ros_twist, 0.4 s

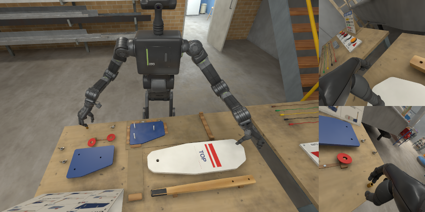R 288 -490 59, 0 0 -100, 73 -68 -1, 29, tips 15 25 124, 24 69 125, 7 69 125, -10 40 66, -21 39 59. L 480 533 113, 14 -3 -99, -22 -97 0, 96, tips 15 12 123, 21 -106 124, 4 -106 125, -13 -107 122, -28 -104 102. Base. Camera 926 22 863, -71 -1 -70, -2 100 0

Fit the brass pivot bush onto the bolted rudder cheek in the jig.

right_twist: {linear: {x: 0.009, y: -0.067, z: -0.002}, angular: {x: 0.01, y: 0.00, z: -0.11}}
right_gripper: {position: 0.032}
right_thumb: {thumb_x: 0.000, thumb_y: 0.000, thumb_z: 0.000}
right_index: {index_x: 0.000, index_y: 0.000, index_z: 0.000}
right_middle: {middle_x: 0.000, middle_y: 0.000, middle_z: 0.000}
right_ring: {ring_x: 0.000, ring_y: 0.000, ring_z: 0.000}
right_little: {little_x: 0.000, little_y: 0.000, little_z: 0.000}
left_twist: {linear: {x: 0.000, y: -0.001, z: 0.000}, angular: {x: 0.00, y: 0.00, z: 0.00}}
left_gripper: {position: 0.096}
left_thumb: {thumb_x: 0.000, thumb_y: 0.000, thumb_z: 0.000}
left_index: {index_x: 0.000, index_y: 0.000, index_z: 0.000}
left_middle: {middle_x: 0.000, middle_y: 0.000, middle_z: 0.000}
left_ring: {ring_x: 0.000, ring_y: 0.000, ring_z: 0.000}
left_little: {little_x: 0.000, little_y: 0.000, little_z: 0.000}
cmd_vel: {linear: {x: 0.000, y: 0.000}, angular: {z: 0.000}}
